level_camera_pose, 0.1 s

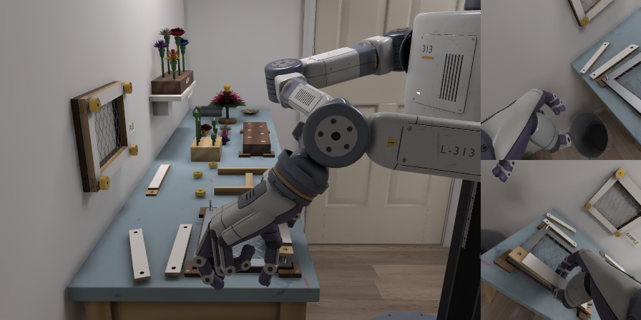R 76 359 694, -3 100 0, -100 -3 -1, 21, tips 15 29 124, 23 65 125, 6 64 125, -10 42 56, -22 42 51. L 0 308 441, 0 100 0, 100 0 0, 44, tips 15 -17 125, 24 -76 125, 7 -76 125, -10 -40 66, -22 -39 59. Base. Camera 399, 0 32 95, 100 0 0
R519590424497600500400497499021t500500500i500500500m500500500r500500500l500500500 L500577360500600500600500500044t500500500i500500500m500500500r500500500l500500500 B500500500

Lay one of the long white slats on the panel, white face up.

R519591424497600500400497499006t502518495i499491497m499490496l501500500
